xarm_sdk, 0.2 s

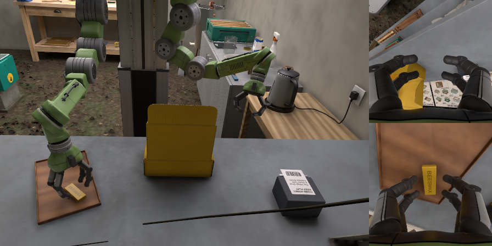R 670 -175 37, 9 11 -99, -75 67 0, 49, tips 19 -32 147, 18 33 147, -18 32 147, -18 -32 147. L 341 469 127, 43 -25 -87, 50 86 0, 46, tips 18 31 130, 18 -31 131, -18 -31 131, -18 31 131. Base. Camera 1275 99 674, -84 9 -54, 7 100 6
right.set_servo_cartesian([670.1, -175.1, 37.1, 179.8, 8.0, -131.8])
right.set_gripper_position(329)
right.move_thumb(18.7, -32.2, 146.6)
right.move_index(18.4, 32.6, 147.1)
right.move_middle(-18.4, 32.5, 146.8)
right.move_ring(-18.4, -32.3, 146.7)
left.set_servo_cartesian([341.4, 469.4, 127.3, 179.9, 30.0, 149.8])
left.set_gripper_position(307)
left.move_thumb(18.4, 30.6, 130.4)
left.move_index(18.4, -31.0, 130.6)
left.move_middle(-18.4, -31.1, 130.8)
left.move_ring(-18.4, 30.8, 130.6)
base.move(0.0, 0.0, 0.0)

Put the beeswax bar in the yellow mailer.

right.set_servo_cartesian([670.4, -175.6, 25.2, 180.0, 8.1, -131.8])
right.move_thumb(18.7, -32.0, 146.6)
right.move_index(18.4, 32.9, 146.9)
right.move_middle(-18.4, 32.7, 146.7)
right.move_ring(-18.4, -32.5, 146.7)
left.set_gripper_position(306)
left.move_index(18.4, -30.7, 130.5)
left.move_middle(-18.4, -31.6, 130.7)
left.move_ring(-18.4, 31.2, 130.8)
base.move(0.0, -0.1, 0.0)
